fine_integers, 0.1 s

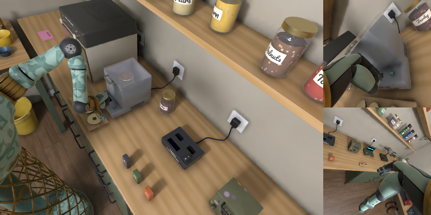R 346 -255 526, 0 0 -100, 100 0 0, 81, tips 13 -10 103, 18 89 104, 3 90 105. L 307 375 92, 5 30 -95, -18 -93 -31, 0, tips 19 -38 68, 14 -41 105, 5 -37 63. Camera 592 -220 838, -3 64 -76, 99 14 8
34599,-25472,52579,22191,22214,-35,8060,1259,-1032,10331,1784,8896,10429,338,8961,10529,30689,37525,9174,-28172,2672,-363,0,1903,-3792,6821,1436,-4063,10470,525,-3692,6264

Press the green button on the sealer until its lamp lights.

34615,-25432,52580,22203,22217,-31,8060,1258,-1031,10331,1784,8896,10429,337,8961,10529,31958,38930,8116,-28164,2677,-373,0,1826,-3741,6758,1388,-4184,10482,524,-3690,6216
